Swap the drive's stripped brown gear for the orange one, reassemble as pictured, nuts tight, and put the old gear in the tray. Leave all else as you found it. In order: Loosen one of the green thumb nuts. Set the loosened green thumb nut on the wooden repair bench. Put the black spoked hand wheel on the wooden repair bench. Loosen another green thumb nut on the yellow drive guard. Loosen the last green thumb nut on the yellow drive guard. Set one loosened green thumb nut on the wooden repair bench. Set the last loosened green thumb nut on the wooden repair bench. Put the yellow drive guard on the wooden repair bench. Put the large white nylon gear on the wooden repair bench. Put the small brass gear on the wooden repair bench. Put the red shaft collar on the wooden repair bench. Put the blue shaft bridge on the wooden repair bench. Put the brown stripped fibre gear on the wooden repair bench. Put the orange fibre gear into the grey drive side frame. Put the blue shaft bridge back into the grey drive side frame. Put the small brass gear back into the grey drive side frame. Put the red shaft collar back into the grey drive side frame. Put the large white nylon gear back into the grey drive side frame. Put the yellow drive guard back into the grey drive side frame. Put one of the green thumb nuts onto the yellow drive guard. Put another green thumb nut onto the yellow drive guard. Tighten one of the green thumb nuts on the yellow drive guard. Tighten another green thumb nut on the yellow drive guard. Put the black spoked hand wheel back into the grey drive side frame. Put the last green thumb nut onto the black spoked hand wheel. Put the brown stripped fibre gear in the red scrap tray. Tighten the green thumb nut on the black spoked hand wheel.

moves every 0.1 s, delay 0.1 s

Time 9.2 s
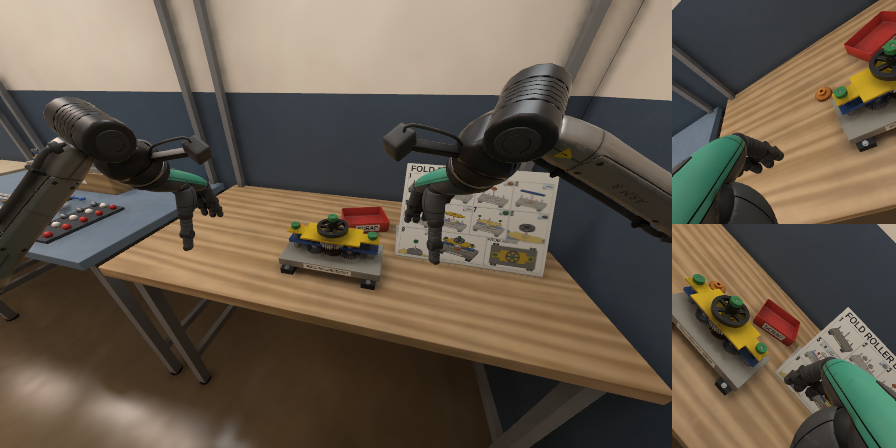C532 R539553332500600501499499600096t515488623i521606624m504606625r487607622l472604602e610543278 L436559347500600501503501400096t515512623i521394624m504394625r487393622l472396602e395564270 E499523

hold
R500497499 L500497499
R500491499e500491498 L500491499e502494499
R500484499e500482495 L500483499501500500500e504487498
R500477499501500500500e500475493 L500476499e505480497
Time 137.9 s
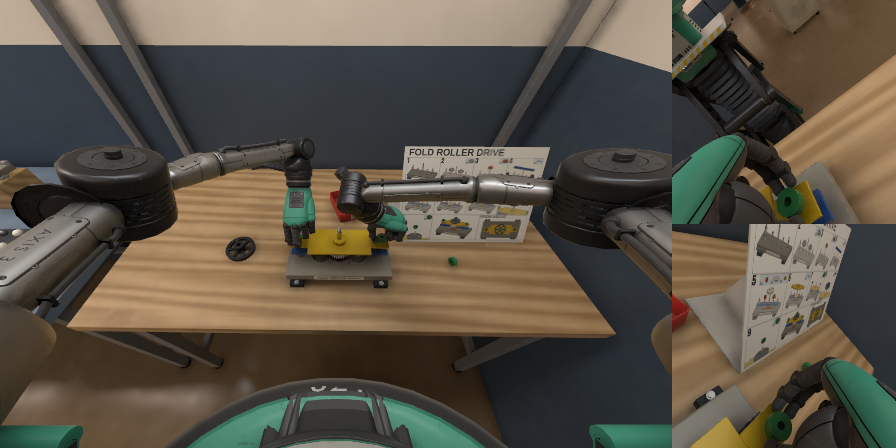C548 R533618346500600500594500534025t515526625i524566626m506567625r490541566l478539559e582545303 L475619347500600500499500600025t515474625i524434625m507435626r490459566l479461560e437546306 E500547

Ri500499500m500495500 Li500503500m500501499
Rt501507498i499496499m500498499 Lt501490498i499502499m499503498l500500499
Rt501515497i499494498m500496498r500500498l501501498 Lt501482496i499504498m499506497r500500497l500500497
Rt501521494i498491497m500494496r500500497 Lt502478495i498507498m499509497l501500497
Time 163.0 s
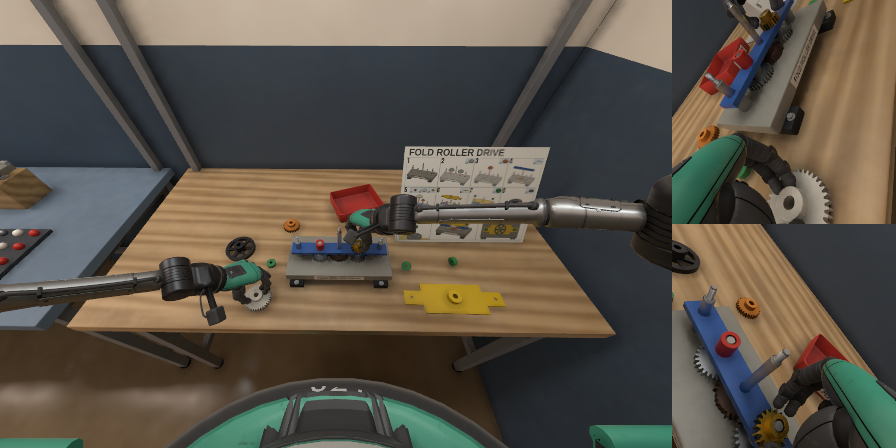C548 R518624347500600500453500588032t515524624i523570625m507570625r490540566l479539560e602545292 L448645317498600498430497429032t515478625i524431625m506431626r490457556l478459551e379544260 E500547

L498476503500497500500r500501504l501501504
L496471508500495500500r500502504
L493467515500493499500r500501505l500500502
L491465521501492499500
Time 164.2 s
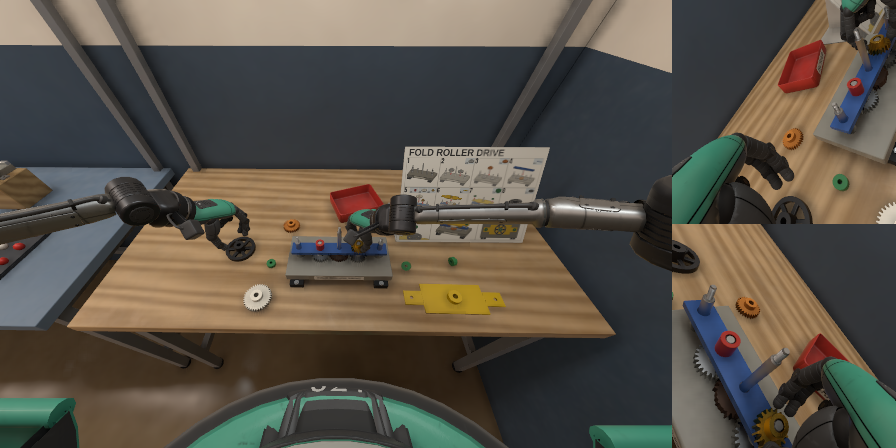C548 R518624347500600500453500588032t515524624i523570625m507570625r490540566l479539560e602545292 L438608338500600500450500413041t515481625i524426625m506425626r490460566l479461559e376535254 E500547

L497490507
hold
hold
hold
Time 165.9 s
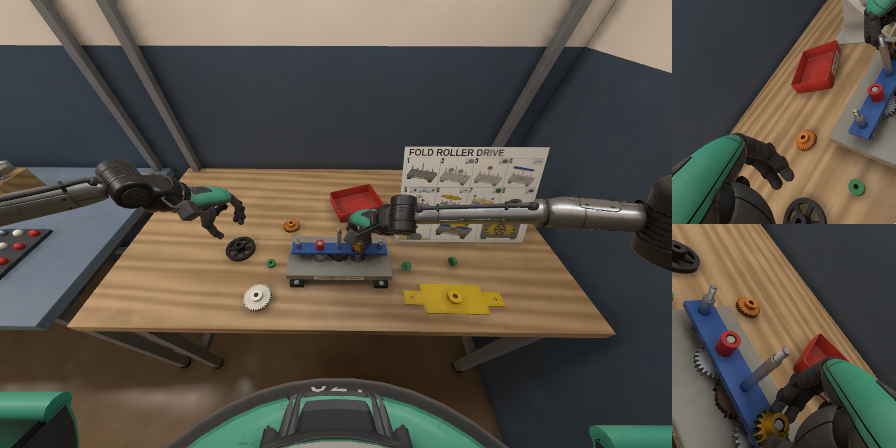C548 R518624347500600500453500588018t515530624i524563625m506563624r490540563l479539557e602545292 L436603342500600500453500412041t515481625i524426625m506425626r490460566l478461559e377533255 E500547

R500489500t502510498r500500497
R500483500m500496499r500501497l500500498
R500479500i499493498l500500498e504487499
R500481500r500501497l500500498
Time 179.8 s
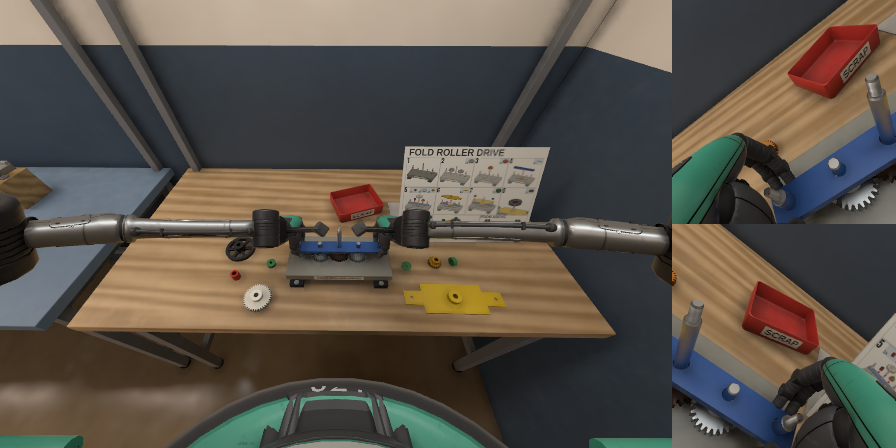C548 R533627347495600500500500600031t515523624i524569625m506569625r490540560l479540555e607549286 L474629347505600500500500400031t515476624i523430626m506430625r490460560l479460554e400549288 E500547

R500474500 L500474500r500499498l500499498e494488498
R500471500 L500471500e495487498
R501470500m500492498r500501498l500501498 L500471500e495486498
R500471500 L500471500r500499499l500499499
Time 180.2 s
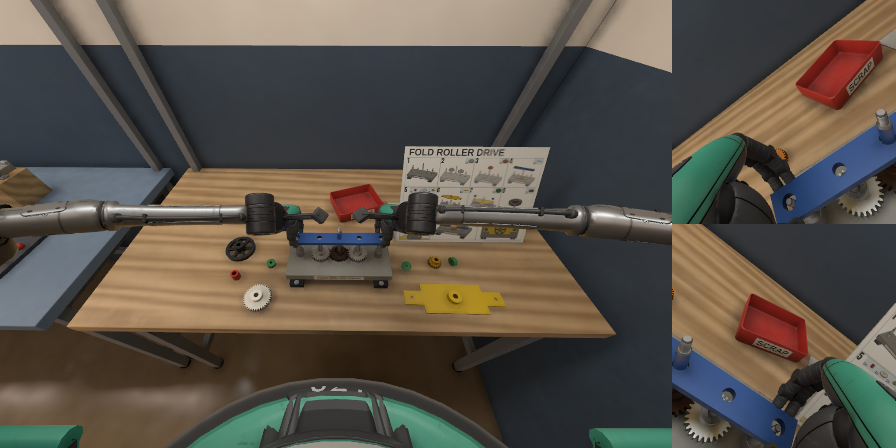C548 R533616347495600500500500600031t515523624i524569625m506569625r490541558l478541553e609544286 L475618347505600500500500400031t515476624i523430626m506430625r490459558l479459552e398544288 E500547

R500472500 L500471499
R500471500r499502499l500501499 L500471500
R500473500 L500473500r499499499
R500482500e502490499 L500483500
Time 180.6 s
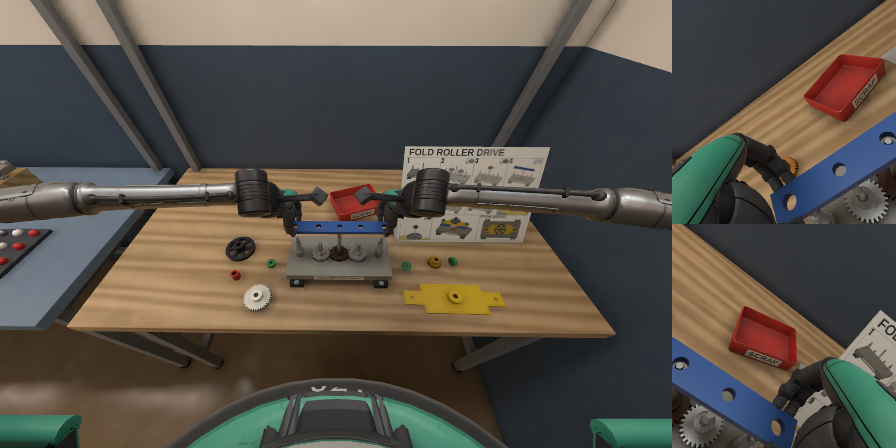C548 R533605347495600500500500600031t515523624i524569625m506569625r490542556l478542551e611540284 L475606347505600500500500400031t515476624i523430626m506430625r490459557l478458552e396539287 E500547

L500493499
hold
hold
R500504494 L500504494
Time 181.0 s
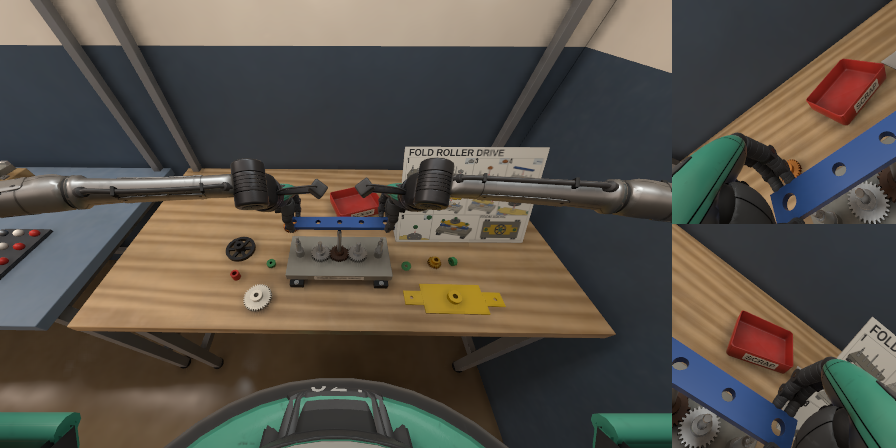C548 R533602347495600500500500600031t515523624i524569625m506569625r490543556l478542551e611538284 L475603346505600500500500400031t515476624i523430626m506430625r490458556l478458551e396537287 E500547

R500508486 L500508487
R500512479 L499512479
R500514475 L499515475e494505494
R500518470 L500519470e494506494
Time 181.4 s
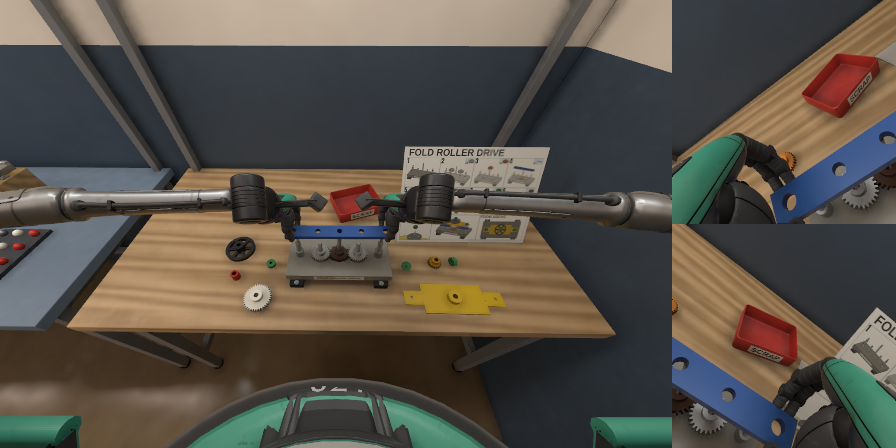C548 R533606341495600501500499600031t515523624i524569625m506569625r490543556l478542551e612539283 L475607341505600500500500400031t515476624i523430626m506430625r490458556l478458551e395539285 E500547

R500523466 L500523467e495509494
R500528465 L500528466
R500534465 L500533466
R500537468e500517495 L499538468
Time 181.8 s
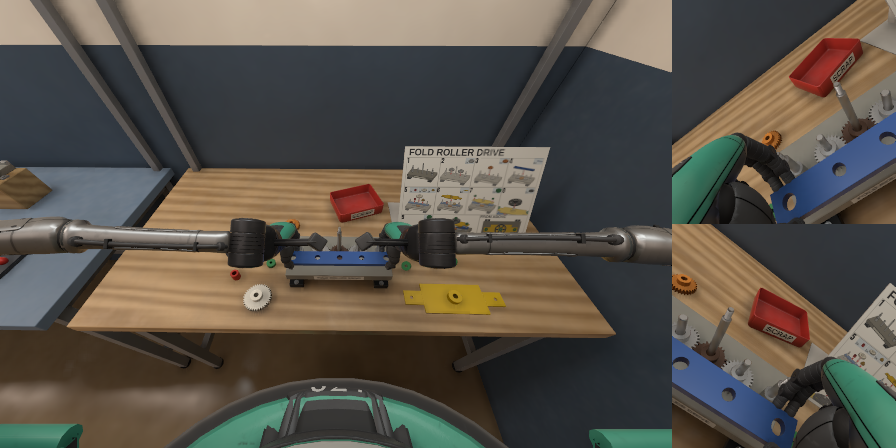C548 R533616327495600500500500600031t515523624i524569625m506569625r490543556l478542551e615544279 L475618327505600500500500400031t515476624i523430626m506430625r490458556l478458551e393543283 E500547

R500538471e498517497 L499539472
R500537475e496517498 L500537476
R500534479e496517498 L500534480
R500530485501499500500e494515500 L500530485
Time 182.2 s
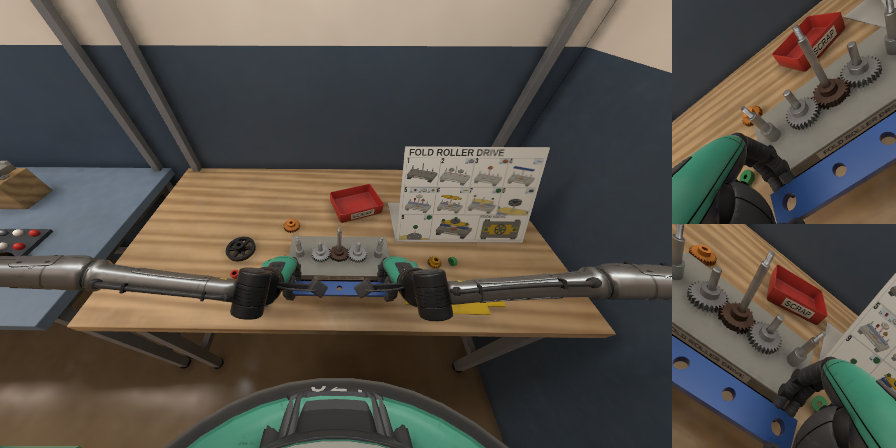C548 R533633316495600500500500600031t515523624i524569625m506569625r490543556l478542551e614551278 L475634316505600500500500400031t515476624i523430626m506430625r490458556l478458551e394552281 E500547

R500528489 L500528490
R500523495 L500523495
R499519498 L500519498
R500515500 L500515500
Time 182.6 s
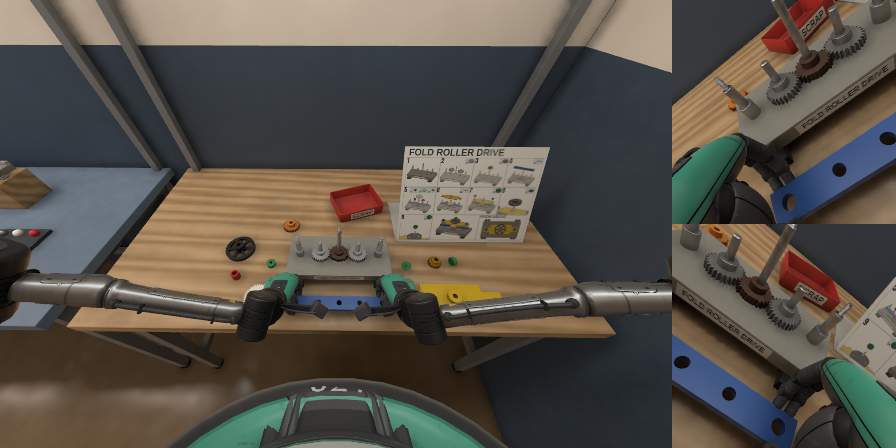C548 R533644312495600501500499600031t515523624i524569625m506569625r490543556l478542551e612557278 L474645312505600500500500400031t515476624i523430626m506430625r490458556l478458551e396558281 E500547

R500510500 L500511500
R500505499 L500505500
hold
hold
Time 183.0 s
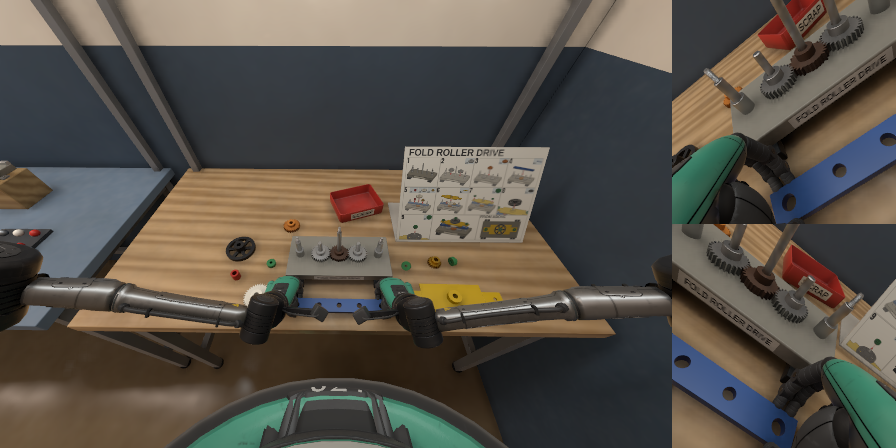C548 R533647312495600501500499600031t515523624i524569625m506569625r490543556l478542551e611560278 L475648313505600500500500400031t515477624i523431625m506431625r490458556l478458551e397560281 E500547

hold
Rt500508499i500496499m500496499 L500502499t500491498i500504499m500504499e502499503
Rt500501500i500500501m500500501 L500500499t500499500i500499500m500500501
Rt500499500i500501500m500501500 Lt500501500m500499500
R500500500t500499500i500502500m500502500 L500499500t500501500i500498500m500498500
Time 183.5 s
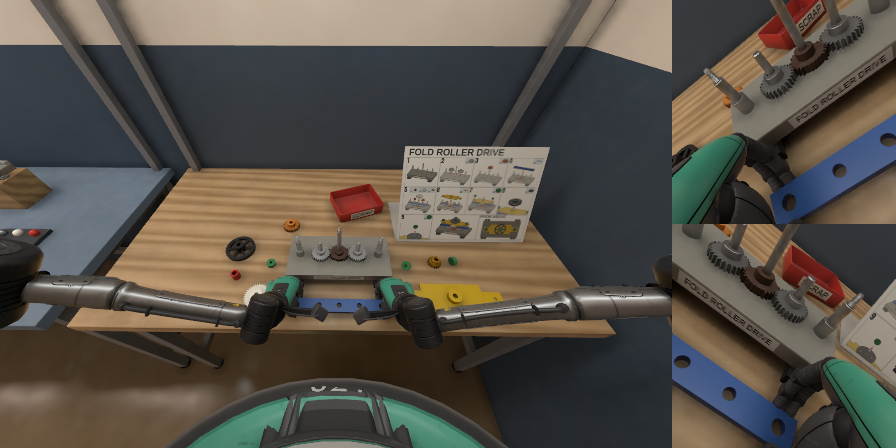C548 R533647312495600501500499600032t515522624i524570625m506569625r490543556l478542551e611560278 L475648312505600500500500400032t514477624i523430625m506430625r490458556l478458551e397559282 E500547

R500494500t500498500i500502500m500503500 L500494500t500501500i500498500m500497500
R500485501t500498500i500503500m500504500 L500486501500501500500t500502500i500497500m500497500
R503476502500497500500t500495500i500505500m500507500r500499504l501498503e509484497 L501477503500504498500t500506500i500494500m500495500r500500503l500501501
R507471504500493499500t500496500i500505500m500505500l500499503 L503471505499506496500t501505500r500501504l501503503
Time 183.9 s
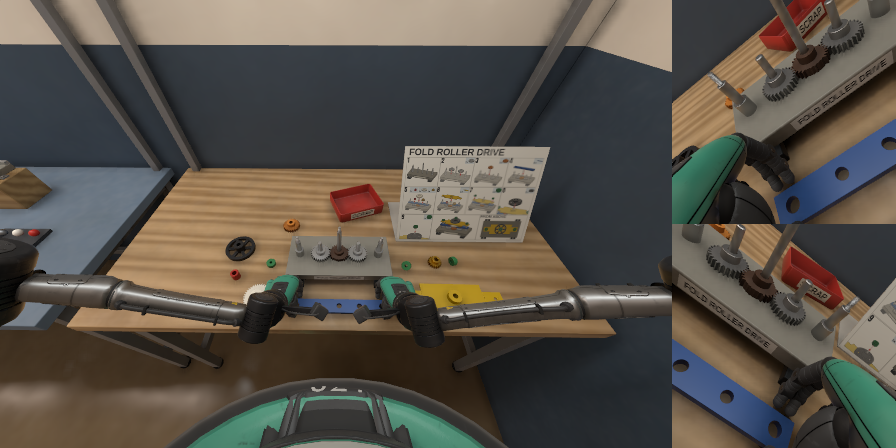C548 R533644312495600501499499600037t515520624i524572626m506572625r490543556l478542551e612558277 L475645312505600500500500400037t514479624i523428626m506427625r490458556l478458551e396558281 E500547

R515470510500490499500r500498507l500499504 L508466511498508494500r501503505l501502505
R523471515500489499500m500501500l501498504 L512462516498510493500m500498500r500501505e491474499
R531470520500488499500r500500504l501498504 L516458521498511492500r500500504l500500502
R536470522499487499500r500500502l501499504 L517456523497512492500r500499503l500500502
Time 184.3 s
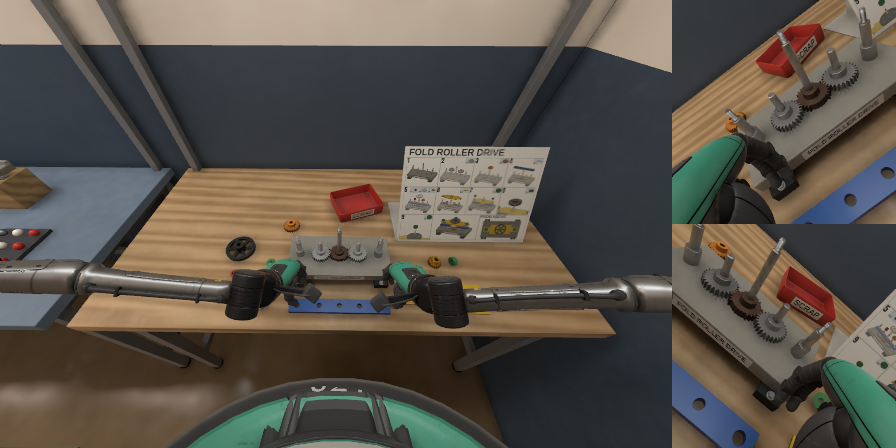C548 R539632316496600501487499599046t515516624i524577626m506577625r490541562l478540555e619548272 L478632316512599497488499401046t515484624i523423626m506423625r490460562l479461556e392550280 E500547

R537470523499486499500r500500502l500500502 L517455523497512492500r500500502
R537470523500486499500l500500502 L517455524497512491500r500500502l500500502
R536470523500487499500r500500501 L518457524497512491500e504475507
R535471522500488499500r500499501 L519461525497512492500t500499500l500500502e507476510
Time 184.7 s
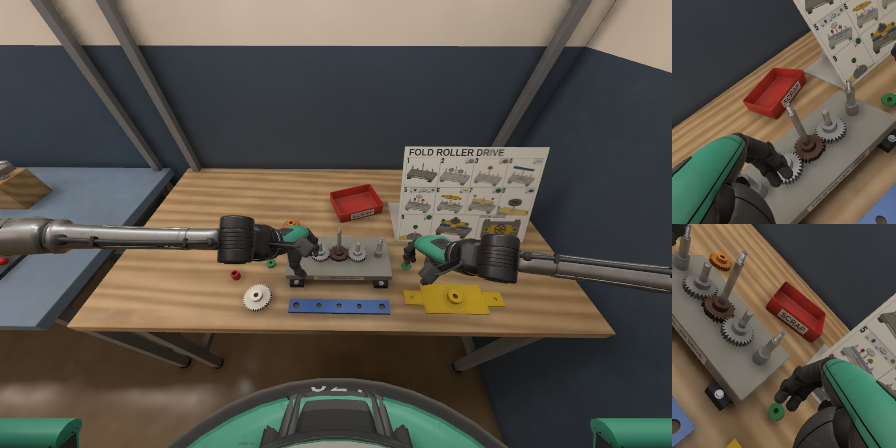C548 R554620325498600500468500595046t515516624i524577626m506577625r490541565l478539559e627538257 L485613326523597490471497404047t515484624i523423626m506422625r490460565l478461558e390540280 E500547

R532474521500488499500 L522474528498511493500l501500501e514483516
R529476519500489500500 L524487530498510493500
R525480516500490500500 L523497529498508493500
R521481514500492499500 L520499526498507494500
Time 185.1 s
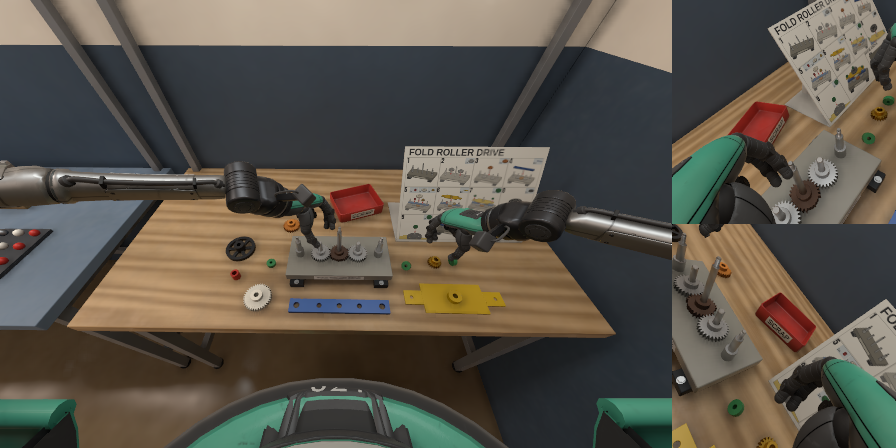C548 R567608334499600500452500588046t515516624i524577626m506577625r490540566l478539560e629535249 L495601337531594483455498410046t515484625i523423626m506422625r490459566l479461559e396532287 E500547

R517485511500493499500 L516503520499506495500
R514487508500494499500 L513503516500504496500
R508493504 L507503509500502498500
R503497501500499500500
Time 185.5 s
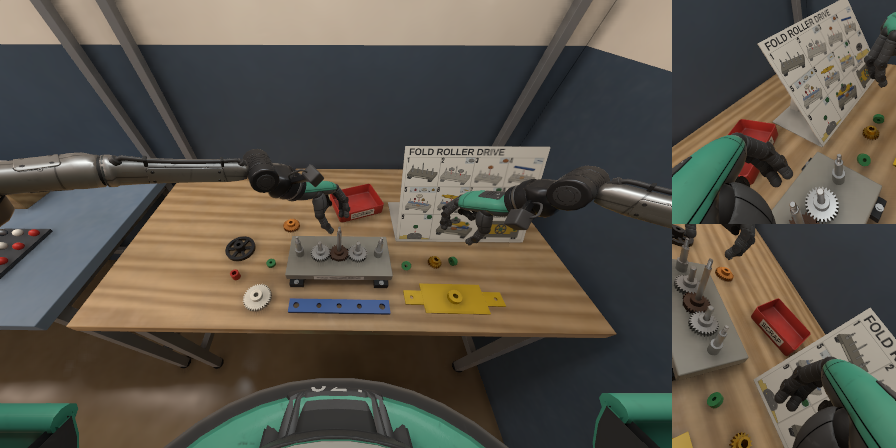C548 R575602338500600500443500582046t515516624i524577626m506577625r490540566l478539560e630535248 L502602346536591478448500415046t515484625i523423626m506422625r490459566l479461559e403534293 E500547

R500500500
hold
hold
hold
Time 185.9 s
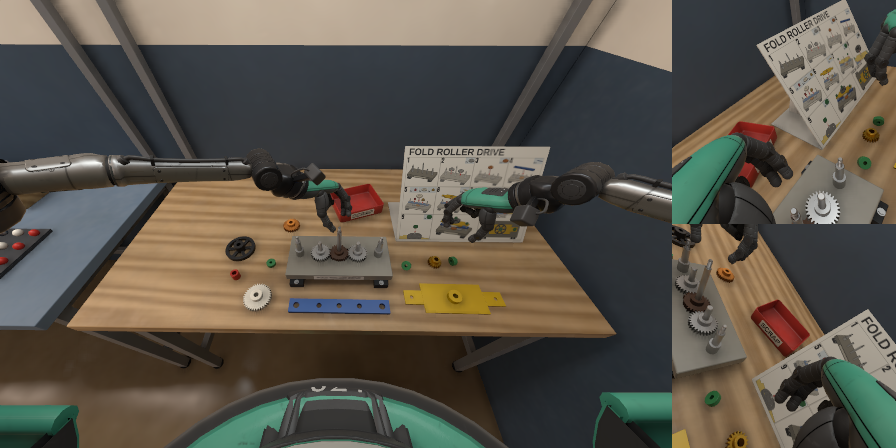C548 R576601339500600500442500582046t515516624i524577626m506577625r490540566l478539560e630534248 L503602347536591478447500415046t515484625i523423626m506422625r490459566l479461559e404535294 E500547

Lt500501500i500499500m500501500
Lt500507501i499492501m499510497
Lt500517501i496482501m499525480
Lt500524499i495476499m499531461
Lt500522497i494480497m500522456
Li498489497m500508473
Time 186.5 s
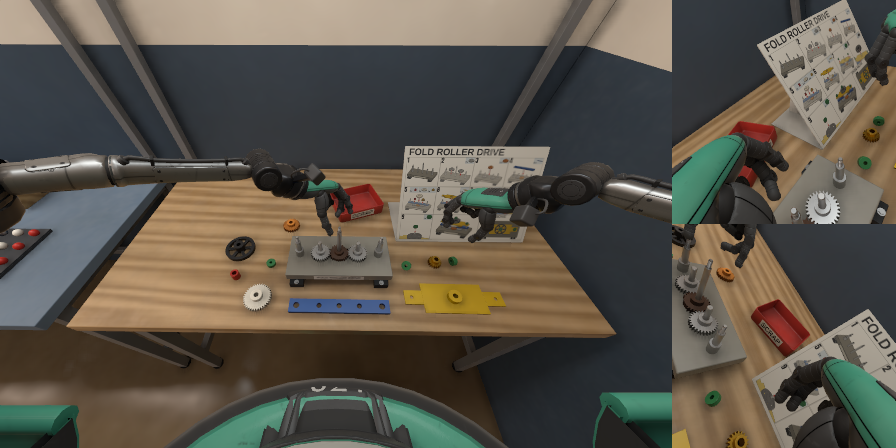C548 R576601339500600500442500582046t515516624i524577626m506577625r490540566l478539560e630534248 L503602347536591478447500415057t515498626i520405627m505447605r490459566l479461559e404535294 E500547

Li497496499m501503490
Lt500502500m501501495
hold
hold
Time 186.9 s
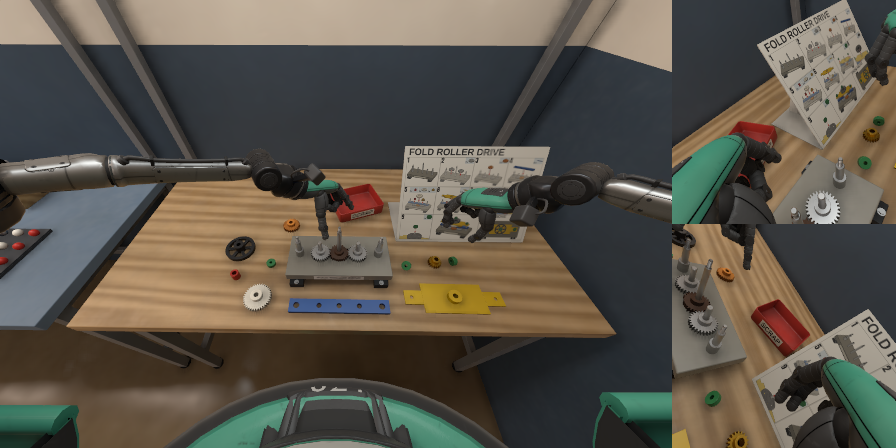C548 R576601339500600500442500582046t515516624i524577626m506577625r490540566l478539560e630534248 L503602347536591478447500415071t515512623i516395624m506457578r490459566l479461559e404535293 E500547

hold
hold
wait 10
L500515500t500497501i499510502
L500531500t500491501i499516502e508511505
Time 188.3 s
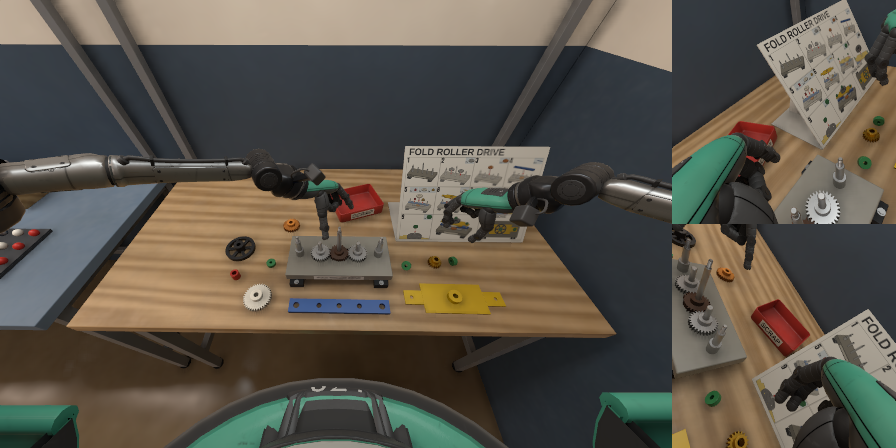C548 R576601339500600500442500582046t515516624i524577626m506577625r490540566l478539560e630534248 L503602347536591478447501415071t515512623i516395624m506457574r490459566l479461559e404535294 E500547

L500538500t500488501i500517501
L500534500t500488500i500512500
L500531499500500500500t500489500i500511500
L500528500t500488500i500513500
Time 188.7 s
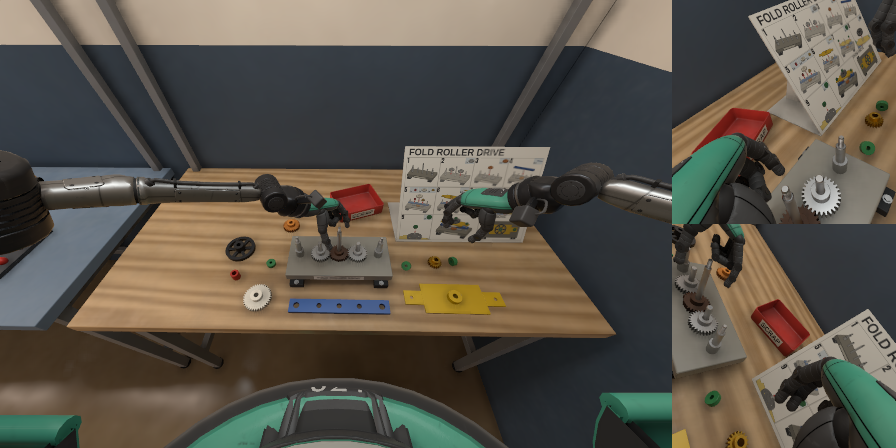C548 R576601339500600500442500582046t515516624i524577626m506577625r490540566l478539560e630534248 L503617347536591478447500415048t515499624i515414625m506457574r490459566l479461559e407540295 E500547

L500525500t500487500i500512500
L500522500t500488500i500505500
L500519500t500495500
L500517500t500498500i500506500m500500499e506506502
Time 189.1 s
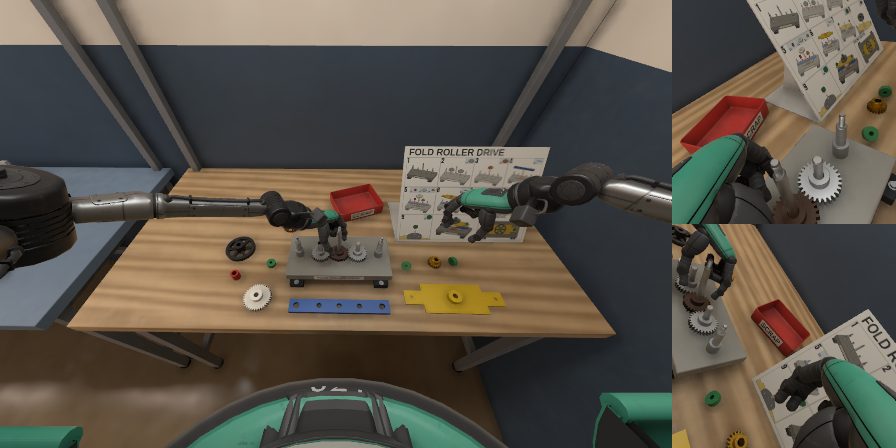C548 R576601339500600500442500582046t515516624i524577626m506577625r490540566l478539560e630535248 L503628347536591477447500415028t515484624i515425625m506457574r490459566l479461559e409546296 E500547

L500514500t500501500i500502500m499500500
L500510500t500496500i500501500m499500500
L500506500t500494499i500503499m500499500
Lt501488498i501510498m501500497r500500497l500500498
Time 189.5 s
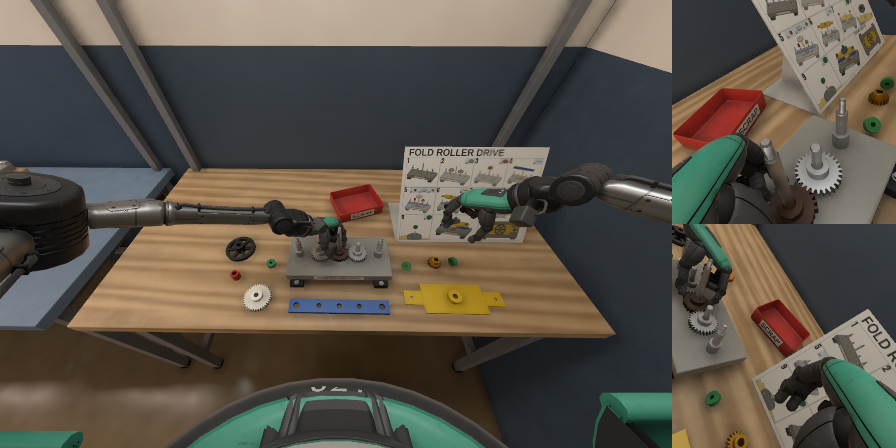C548 R576601339500600500442500582046t515516624i524577626m506577625r490540566l478539560e630535248 L503633347536591478447500415026t515483624i515427625m506457574r490459566l479461559e412549296 E500547

Lt500499500i499500500m501500500r500501500l500500501
Li500496501m500500501r500500501l500500501
Lt499504501i499493501r500500502
Lt500499500i500502500
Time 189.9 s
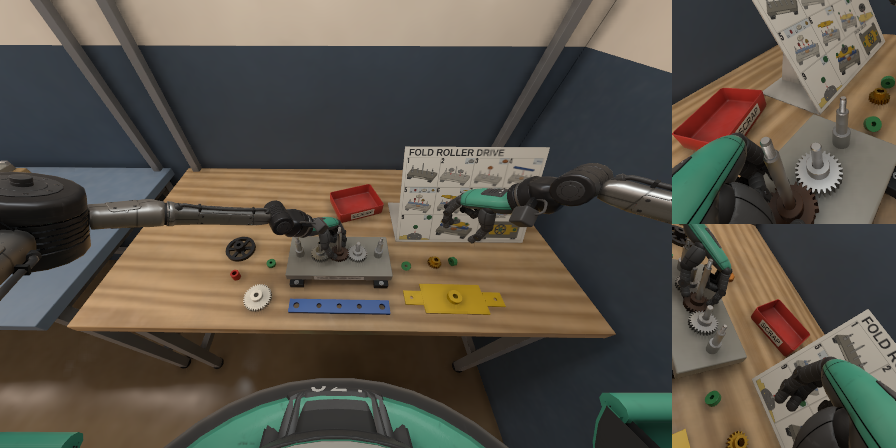C548 R576601339500600500442500582046t515516624i524577626m506577625r490540566l478539560e630535248 L503633347536591478447500415021t515479624i515429625m507456574r490460566l479461560e412549296 E500547

Lt500495500i500505500
Lt500494500
Li500505500
Lt500496500i500505500
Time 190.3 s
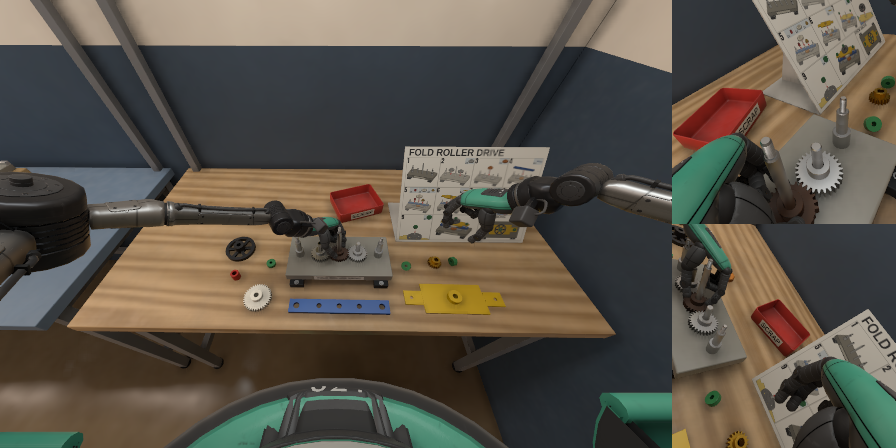C548 R576601339500600500442500582046t515516624i524577626m506577625r490540566l478539560e630535248 L503633347536591478447500415016t515475624i515432626m506456574r490460566l479461560e412549296 E500547

Lt500501500i500505500
Lt500497499i500504499
Lt500490498i501509497m500500498r500500498l500500498
Lt501483495i502514495m500500497r500500497
Lt501482495i502515495l501500497
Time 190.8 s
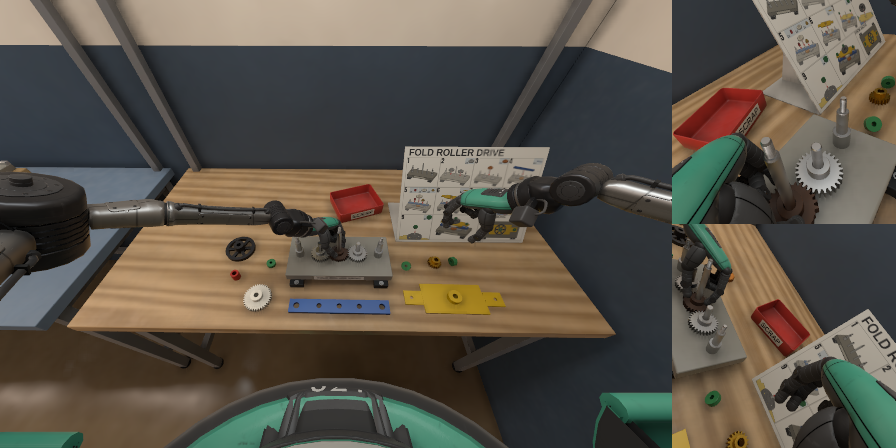C548 R576601339500600500442500582046t515516624i524577626m506577625r490540566l478539560e630535248 L503633347536591478447500415013t515474624i515436625m506456573r490460565l479461559e412549296 E500547

Lt502482495i503516495m500500497r500500497l501499497
L500498500m500500497r500500497
L500496500m500500497l501500498
L500491500m500500497r500500497l500500498
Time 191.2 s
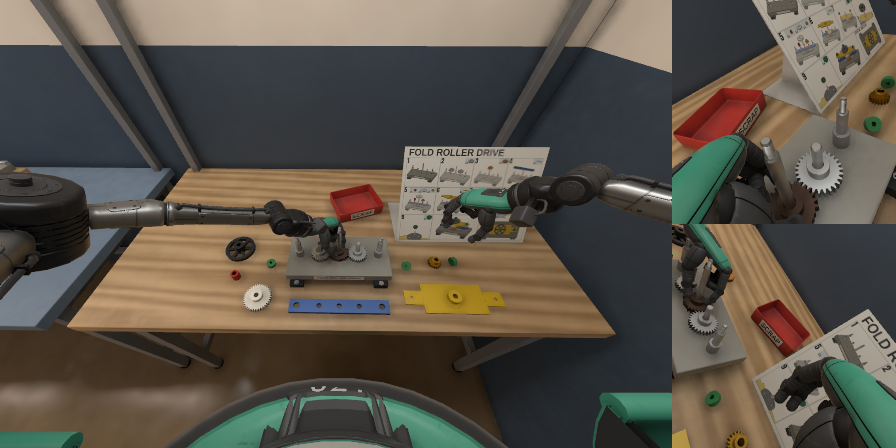C548 R576601339500600500442500582046t515516624i524577626m506577625r490540566l478539560e630535248 L503633347536591478447500415012t515473624i516436625m506456569r490460561l479460556e412549296 E500547

L500487499
L500479499i501516495m500500497r500499497l500500498
L500474500
L500471500m500500497r500499498l500499498
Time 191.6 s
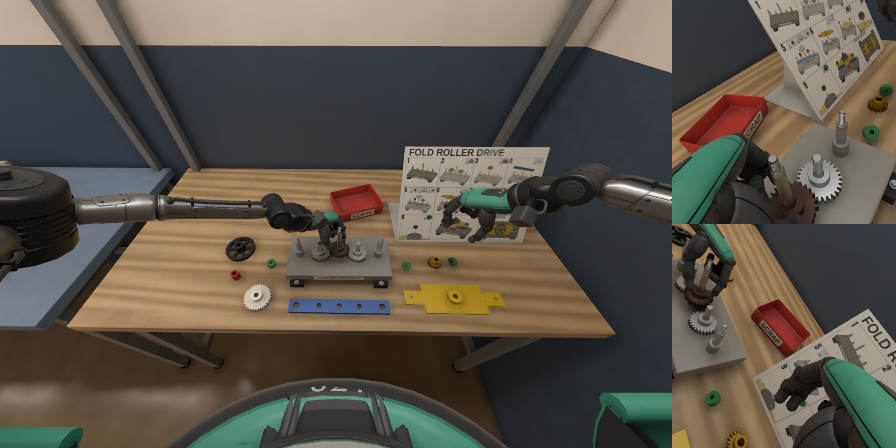C548 R576601339500600500442500582046t515516624i524577626m506577625r490540566l478539560e630535248 L503627347536591478447500415012t515473624i516436625m506456566r490459559l479460554e410547296 E500547

L500471500e494484499
L499471500e495484499
L500471500m500499498r499499499l500499499e496485499
L500471500
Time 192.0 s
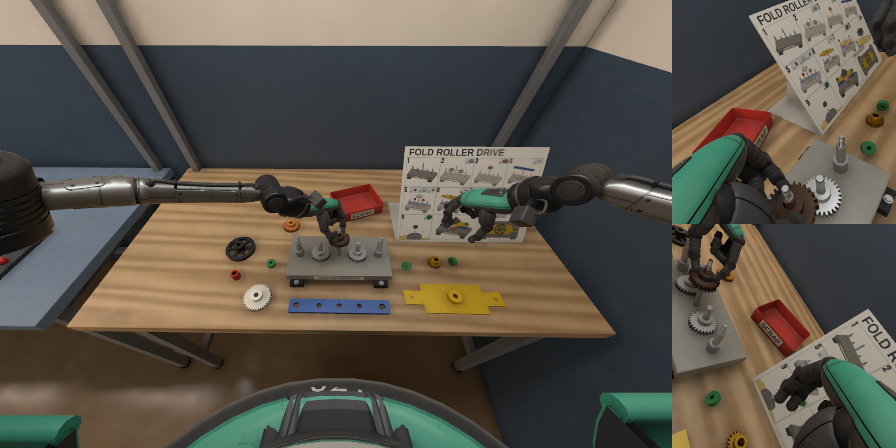C548 R576601339500600500442500582046t515516624i524577626m506577625r490540566l478539560e630535248 L503615347536591478447500415012t516473624i515436625m507456564r490459557l478459552e407541295 E500547

L500471500
L500471500r500499499
L500473499
L500483499
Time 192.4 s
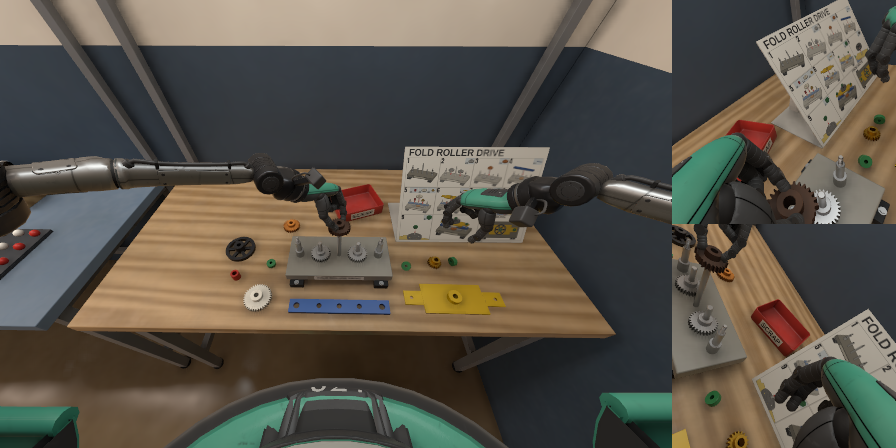C548 R576601339500600500442500582046t515516624i524577626m506577625r490540566l478539560e630535248 L503603347536591478447500415012t516473624i515436625m507455562r490458556l478458551e405535294 E500547

L500493500
hold
hold
L492498497
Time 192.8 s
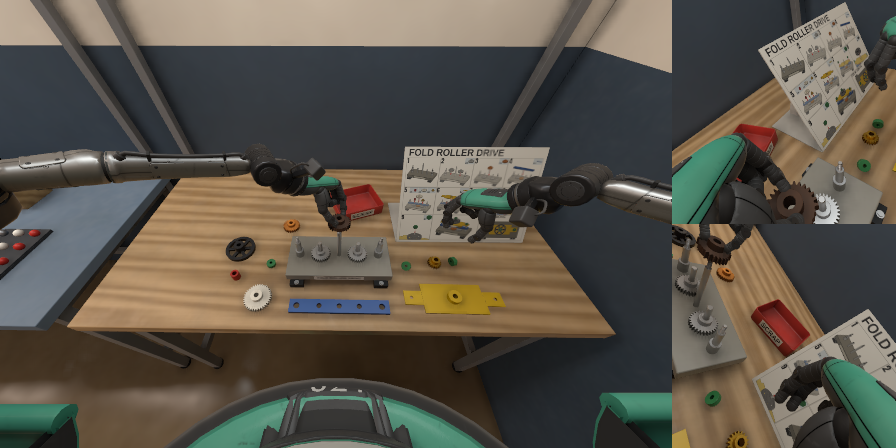C548 R576601339500600500442500582046t515516624i524577626m506577625r490540566l478539560e630535248 L503600347536591478447500415012t516473624i515436625m507455562r490457556l478458551e404534293 E500547

L483497493
L475497490e479496483
L469499488e476497479
L462504486t500484496e472501473
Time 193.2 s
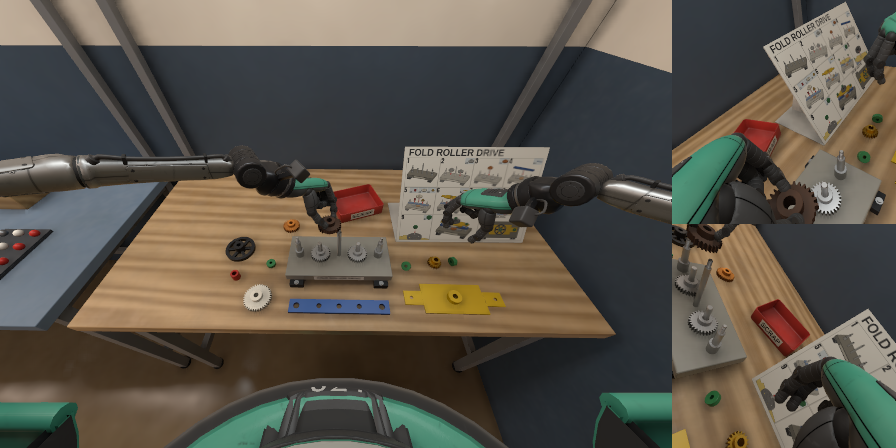C548 R576601339500600500442500582046t515516624i524577626m506577625r490540566l478539560e630535248 L495599344536591478447501415012t516473624i515436625m507455562r490457556l478458551e399533289 E500547

L457510484e472507469
L454516483e473508466
L453521482e475509464
L452525481e478509464
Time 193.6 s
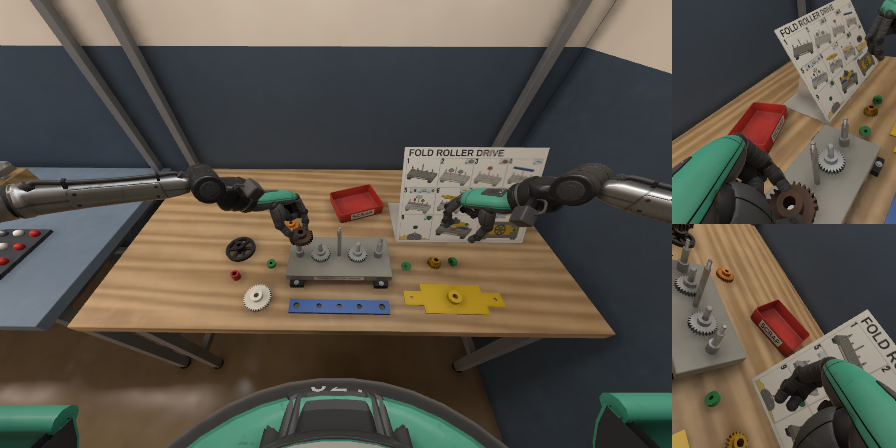C548 R576602339500600500442500582046t515516624i524577626m506577625r490540566l478539560e630535248 L477604337536591478447501415012t515473624i515436625m507455562r490457556l478458551e387535277 E500547

L452524481
L452525482
L453525482500501500500
L453526482
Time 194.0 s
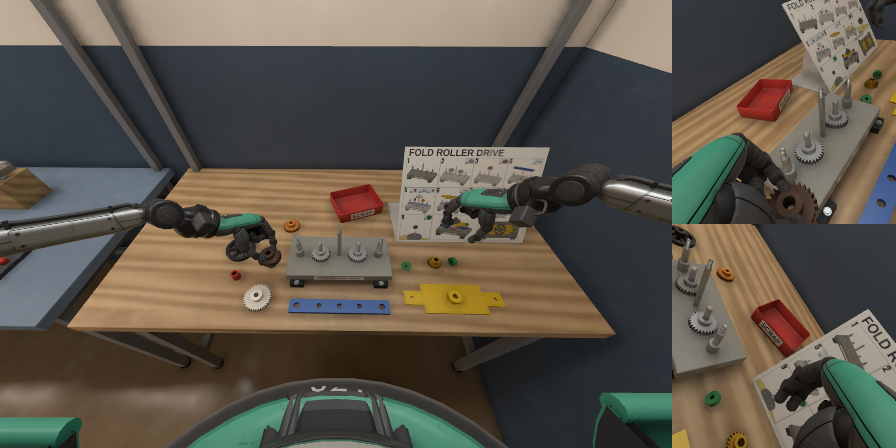C548 R576601339500600500442500582046t515516624i524577626m506577625r490540566l478539560e630535248 L457614329536591478447501415012t515473624i515436625m507455562r490457556l478458551e379539261 E500547

L453526482
L453526483
L454526483501500500500
L457525484
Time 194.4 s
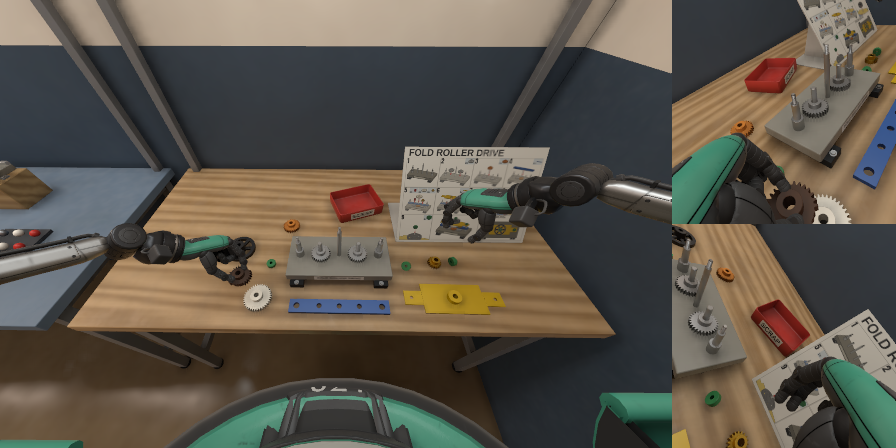C548 R576601339500600500442500582046t515516624i524577626m506577625r490540566l478539560e630535248 L437625322536591478447501415012t515473624i515436625m507455562r490457556l478458551e375540249 E500547

L461523485
L469523488
L478525491
L489525496
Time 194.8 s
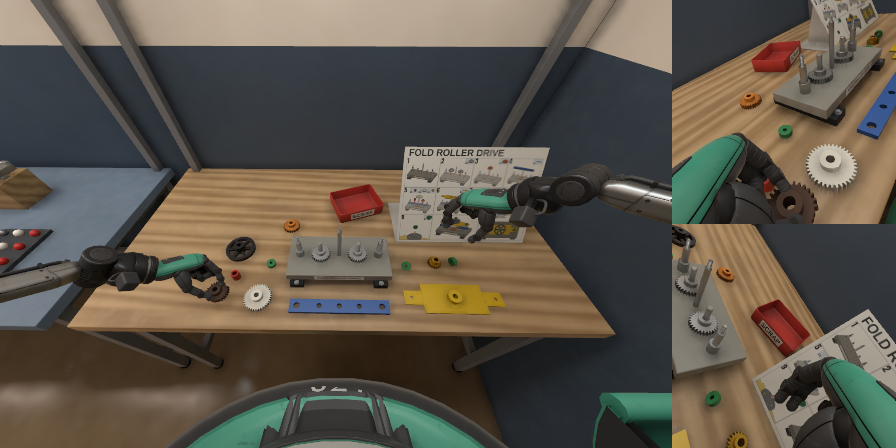C548 R576601339500600500442500582046t515516624i524577626m506577625r490540566l478539560e630535248 L422636316536591479447501415012t515473624i515436625m507455562r490457556l478458551e375540244 E500547

L496523499
L500518500
L500513500
hold
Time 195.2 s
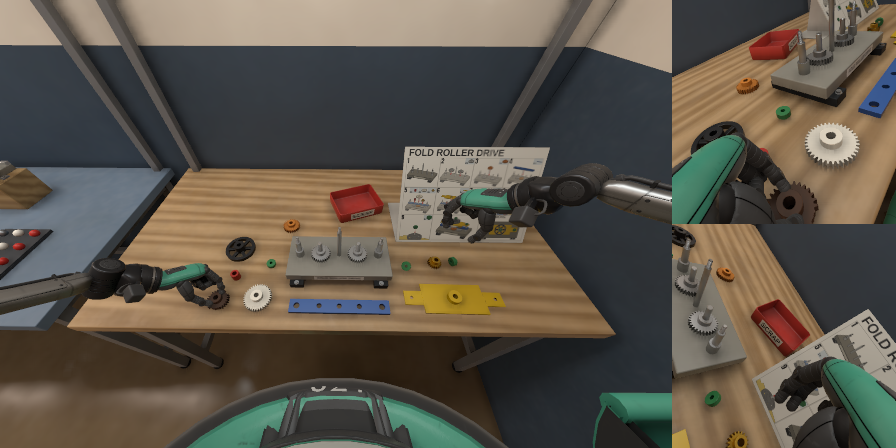C548 R576601339500600500442500582046t515516624i524577626m506577625r490540566l478539560e630535248 L420644315536591479447501415012t515473624i515436625m507455562r490457556l478458551e376544248 E500547

L500502499
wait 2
L500501499t499492498i501508498
L500500499t499500500i500501500
Lt500501500i500499500
L500499499t500502500i500499500
